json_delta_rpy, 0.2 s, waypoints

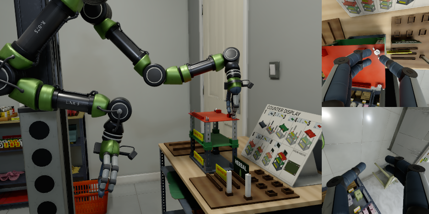R 81 -315 144, -18 -64 -75, 28 -76 58, 42, tips 0 -30 145, 12 29 146, -12 29 147. L 646 56 274, 4 17 -98, -19 -97 -18, 16, tips 0 17 145, 12 -17 146, -12 -15 146. Base. Camera 104 -1070 474, 19 97 -14, 98 -20 -3

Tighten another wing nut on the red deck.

{"right": {"thumb": {"thumb_x": 0.0, "thumb_y": -0.1, "thumb_z": 0.0}, "index": {"index_x": 0.0, "index_y": -0.3, "index_z": -0.1}, "middle": {"middle_x": 0.0, "middle_y": 0.1, "middle_z": -0.1}}, "left": {"position": {"x": 0.5, "y": 0.5, "z": 4.4}, "rotation": {"roll": 0.0, "pitch": 0.1, "yaw": 0.0}, "thumb": {"thumb_x": 0.0, "thumb_y": 0.1, "thumb_z": 0.0}, "index": {"index_x": 0.0, "index_y": -0.1, "index_z": 0.0}, "middle": {"middle_x": 0.0, "middle_y": 0.2, "middle_z": -0.5}}, "base": {"forward": -0.1, "left": 0.0, "turn_left": 0.0}}
